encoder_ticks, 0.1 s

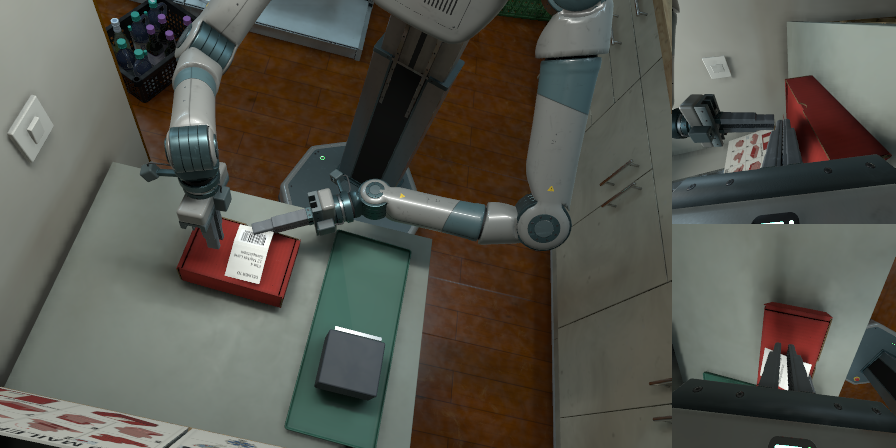R joints 44 15 -38 87 43 -103 111, 671 -105 985, 10 17 -98, -94 -31 -15, 12. L joints 39 31 -88 103 -49 -32 6, 595 -52 962, 70 -68 -19, -13 13 -98, 0. Torso joints 892. Base. Camera 960 189 1909, -44 -10 -89, -51 85 15
2552,2220,1621,3043,2534,872,3316,12,2493,2403,1051,3217,1496,1688,2121,0,892,0,0,2048

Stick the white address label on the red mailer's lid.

2595,2136,1602,2916,2529,867,3323,12,2483,2405,1061,3200,1469,1720,2142,0,893,0,0,2048
